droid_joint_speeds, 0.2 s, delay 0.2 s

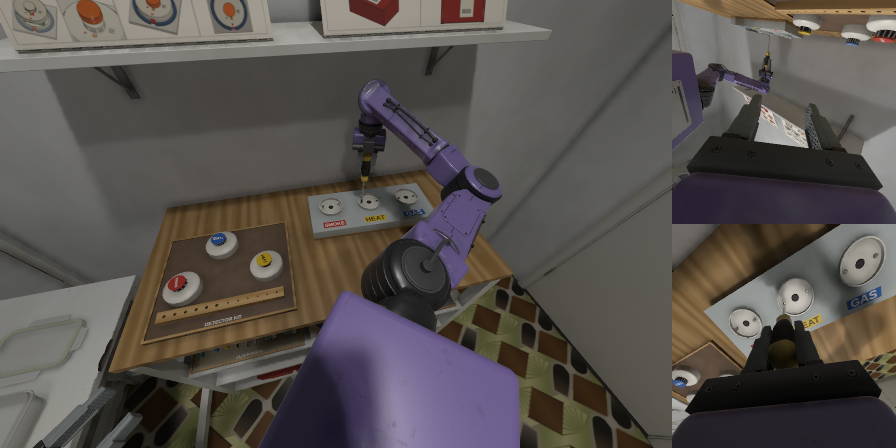R joints 108 110 90 90 -46 -135 -82, 289 -672 210, 0 0 -100, -93 -36 0, 30. L joints 80 73 76 122 14 -47 -103, 396 81 194, 0 -100 -6, 100 0 -1, 60. Torso joints 804. Base. Head -62 49. Camera 86 -68 646, 30 -58 -76, -89 -46 0

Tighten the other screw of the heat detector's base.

[-0.38, 0.02, 0.24, 0.01, 0.00, 0.20, 1.76, 0.78, 0.00, -0.01, 0.00, 0.00, 0.00, 0.00, 0.00, 0.36, 0.000, 0.000, 0.000, 0.00, 0.00, 0.00]
